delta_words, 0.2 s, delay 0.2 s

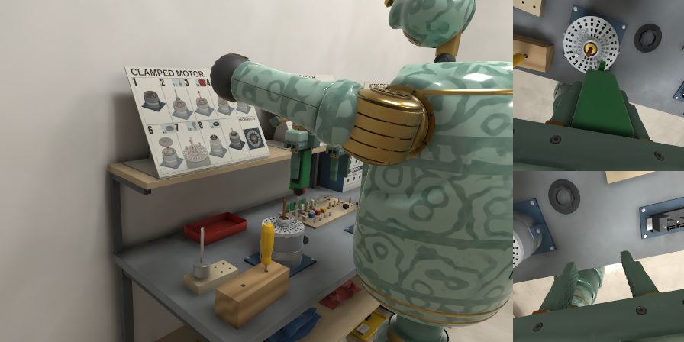R 279 313 1115, 0 100 -1, 69 1 72, 56. L 135 272 976, 0 100 -1, 63 0 78, 42. Base. Camera 548, 1 27 96, 100 -5 0

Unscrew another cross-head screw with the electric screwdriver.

R left 1 away 1 tipaway 0 L left 1 down 7 tipaway 0 close 10 B500500500
